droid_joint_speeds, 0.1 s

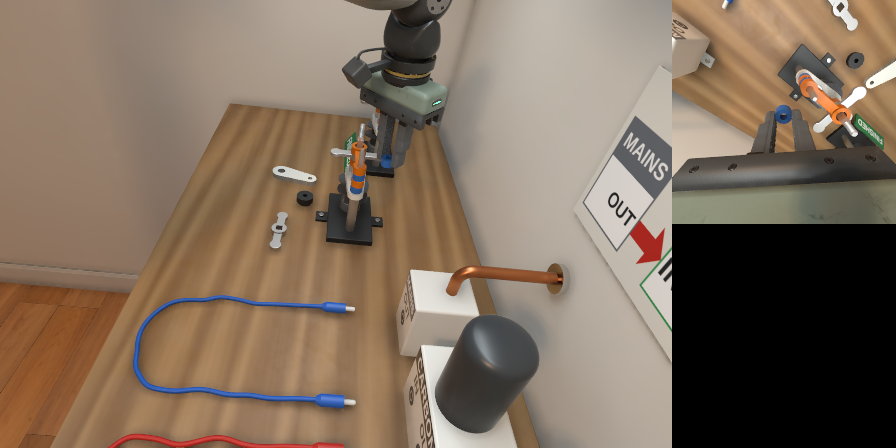R joints 4 64 -24 44 23 73 -16, 743 -161 172, 5 -1 -100, 10 99 0, 18. Torso joints 586. Base. Camera 252 -438 493, 62 45 -64, 66 -75 10

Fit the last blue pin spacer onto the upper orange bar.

[-0.15, -0.35, 0.13, 0.37, -0.17, -0.02, -0.67, 1.00, -0.001, 0.000, 0.000, 0.00]
